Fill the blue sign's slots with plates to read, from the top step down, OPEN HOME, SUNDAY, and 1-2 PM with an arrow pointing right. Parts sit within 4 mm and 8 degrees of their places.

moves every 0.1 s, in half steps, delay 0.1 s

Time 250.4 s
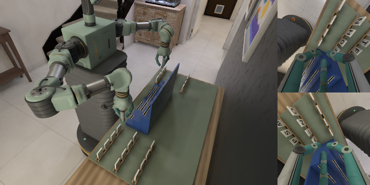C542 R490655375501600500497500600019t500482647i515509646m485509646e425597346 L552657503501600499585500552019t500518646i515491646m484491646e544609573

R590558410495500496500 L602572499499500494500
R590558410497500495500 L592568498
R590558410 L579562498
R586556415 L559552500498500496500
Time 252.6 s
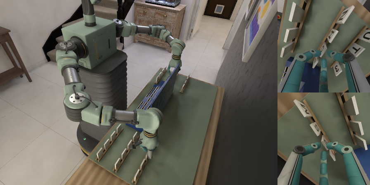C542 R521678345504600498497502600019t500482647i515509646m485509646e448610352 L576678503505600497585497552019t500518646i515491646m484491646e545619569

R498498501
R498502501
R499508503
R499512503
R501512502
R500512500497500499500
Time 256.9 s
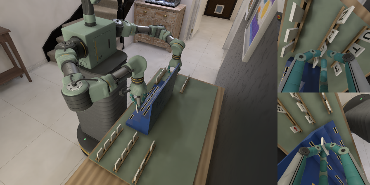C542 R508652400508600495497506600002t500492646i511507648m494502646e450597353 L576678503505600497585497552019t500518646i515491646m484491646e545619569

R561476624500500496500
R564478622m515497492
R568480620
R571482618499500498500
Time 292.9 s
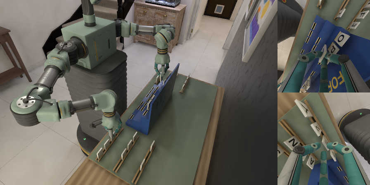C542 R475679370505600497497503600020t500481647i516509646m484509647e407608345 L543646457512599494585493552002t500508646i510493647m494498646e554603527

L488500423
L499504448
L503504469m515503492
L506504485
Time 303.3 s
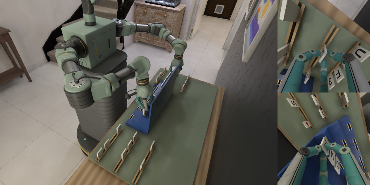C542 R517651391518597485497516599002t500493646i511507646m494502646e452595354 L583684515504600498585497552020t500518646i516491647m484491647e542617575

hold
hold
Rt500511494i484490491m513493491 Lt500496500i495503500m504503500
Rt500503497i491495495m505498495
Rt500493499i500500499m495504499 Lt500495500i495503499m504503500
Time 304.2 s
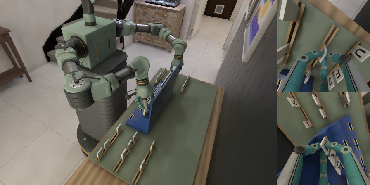C542 R517652390519597484497516599018t500482647i515509647m486508646e452595354 L583684515504600498585497552008t500511647i512493648m490494647e542617575

Rm499500500 Li499501499m506503499
Rt500501500m501499500 Lt500496499i494503497m505502497
Lt500490496i488506493m510505493
Lt500486494i482510490m515508489
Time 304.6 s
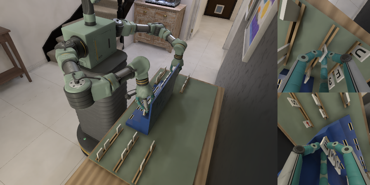C542 R517652390519597484497516599021t500482647i516509647m484509647e452595354 L583684515504600498585497552006t500512646i512494647m493497647e542617575

Lt500488494i481510489m516507489
R496490500 L497490499i482510489
R495476498 L497478499
R490462494 L493460495
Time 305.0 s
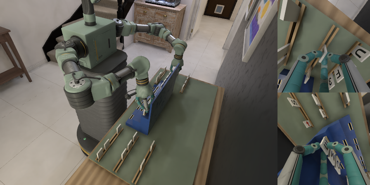C542 R517651391519597484497516599021t500482647i516509647m484509647e452595354 L583684515504600498585497552002t500509645i511494647m494498645e542617575

R478452485 L484440488
R462458468503500501500 L463426474499500498500
R443476442505500504500 L438422454
R435502417506500506500 L415426432499500498500
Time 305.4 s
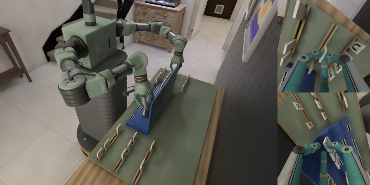C542 R514645388519597485497516599021t500482647i516509647m484509647e449591353 L580675513505600498585497552002t500509645i511494647m494499645e543614576

R437528397507502508500 L402434416499500498500
R454548386507502510500 L401440406499500498500
R475562382509502509500 L403446400499500498500
R495570382509500509500 L408450393498500496500
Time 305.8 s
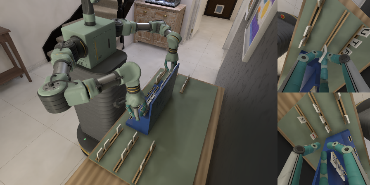C542 R505649372514598489497512599021t500482647i516509647m484509647e435594348 L566664499506600497585496552002t500509645i511494647m494499645e545610571

R511572382507500510500 L411454391
R522572386507500510500 L417454386498500496500
R531572385507500510500 L420458382496500497500
R535570392507500508500 L426460376
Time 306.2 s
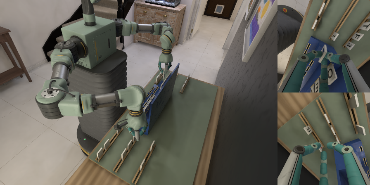C542 R507661353509599494497506600021t500482647i516509647m484509647e431600347 L552657481508600496585495553002t500509645i511494647m494499645e551609555

R535566401506500506500 L431462373498500496500
R531558419 L438464372498500496500
R524550439 L441466370498500496500
R517540459498500501500 L445468369
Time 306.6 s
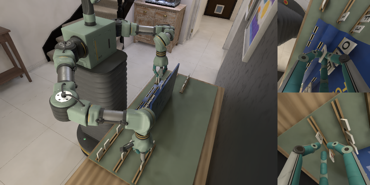C542 R513672337505600498496502600021t500482647i516509647m484509647e439605349 L541651460510599496585494553002t500509645i511494647m494499645e555606532

R509528479 L446468368496500497500
R504518491 L452470369
R502510499 L459474374496500497500
L468482387i483511488m515505491
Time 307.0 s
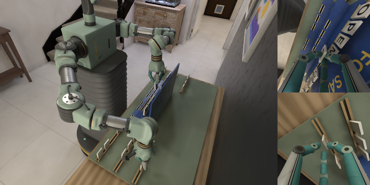C542 R515678333505600498496503600021t500482647i516509647m484509647e443608350 L533647438511599495585493553002t500509645i511494647m494499645e552602509

R499500503 L481488406
L491496430499500498500
L501500456
L507504476
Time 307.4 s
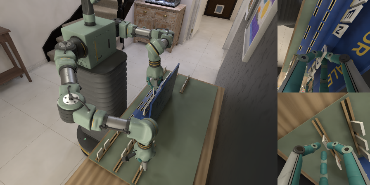C542 R515678332505600497496503600021t500482647i516509647m484509647e444608351 L530645423512599495585493553002t500509645i511494647m494499645e546599493

L508502489
hold
hold
hold
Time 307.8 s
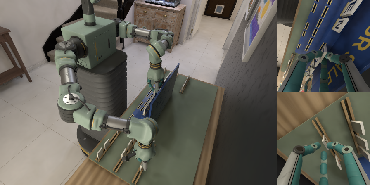C542 R515678333505600497496503600021t500482647i516509647m484509647e444608351 L532646420513599494585492553002t500509645i511494646m494499645e545599490

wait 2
R498496505 L500498504
hold
L501498506
L498498505
hold
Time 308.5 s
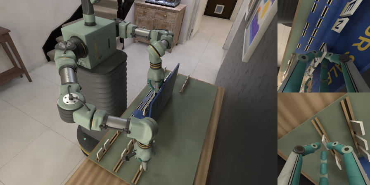C542 R515678333505600497496503600021t500482647i516509647m484509647e443608351 L532646421513599494585492553002t500509645i511494646m494499645e545599491

hold
hold
R500498504 L499498503502502499500
R498502505 L496500502505504497500
R498508505500502500500 L494502501507504496500
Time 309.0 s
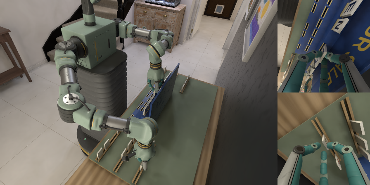C542 R515678333505600497497503600021t500482647i516509647m484509647e443608351 L532646421513599495585492552002t500509645i511494646m494499645e545599491

R497512504 L494506501
R497512504 L496508500
R499512503502500499500 L498510501
R500510504 L499510503
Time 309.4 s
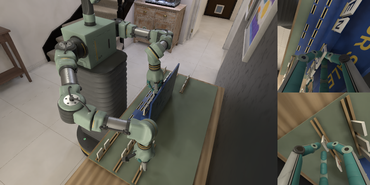C542 R515681333505600497497503600021t500482647i516509647m484509647e444610351 L531648420514599497585489551002t500509645i511494646m494499645e544598489

R499512503 L499510503499500498500
R497512504 L501510502498502496500
R497510504 L503510501496502493500
R497506504 L504508500494500489500
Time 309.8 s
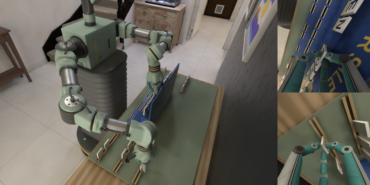C542 R515683333505600498497502600021t500482647i516509647m484509647e444611351 L531650420515599497586489551002t500509645i511494646m494499645e544600489

L504508500493500488500
R499498503 L504506500493500488500e500500500
L504506500494500489500
hold
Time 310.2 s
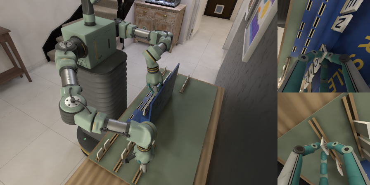C542 R515684333505600498497502600021t500482647i516509647m484509647e444612351 L532651420521598494585485551002t500509645i511494646m494498645e544601489

hold
hold
Rt500502500i498499500m502499500 Lt500491495i484510491m513504493
Rt500505500i496498500m505497500 Lt500496498i493505497m506502497
Rt500505500i496498500 Lt500501500i501500500m499500500
